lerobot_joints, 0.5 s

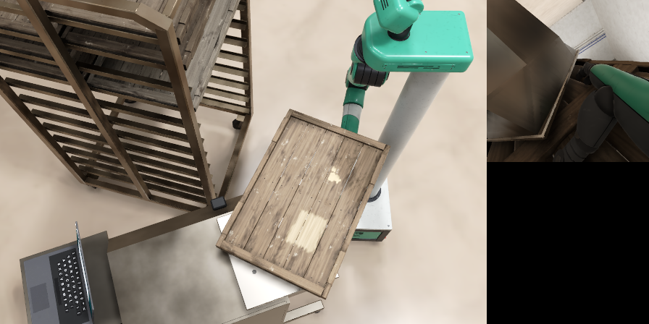R joints -80 -36 118 29 30 -138, 255 352 1038, 82 39 42, -41 91 -4, 119, tips 21 -45 129, 30 160 130, 4 161 131. Camera 434 1003 2758, 5 -43 -90, -100 -4 -4
{"j1.pos": -79.6, "j2.pos": -36.1, "j3.pos": 118.2, "j4.pos": 29.4, "j5.pos": 30.0, "j6.pos": -137.9, "grip.pos": 100, "thumb_x.pos": 21.0, "thumb_y.pos": -45.2, "thumb_z.pos": 129.3, "index_x.pos": 30.0, "index_y.pos": 159.8, "index_z.pos": 130.4, "middle_x.pos": 4.0, "middle_y.pos": 161.3, "middle_z.pos": 130.9}

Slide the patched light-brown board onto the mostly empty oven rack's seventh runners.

{"j1.pos": -92.0, "j2.pos": -32.4, "j3.pos": 116.6, "j4.pos": 56.9, "j5.pos": 42.6, "j6.pos": -168.4, "grip.pos": 100, "thumb_x.pos": 12.0, "thumb_y.pos": -43.2, "thumb_z.pos": 128.3, "index_x.pos": 30.0, "index_y.pos": 159.4, "index_z.pos": 130.5, "middle_x.pos": -0.1, "middle_y.pos": 155.9, "middle_z.pos": 133.5}
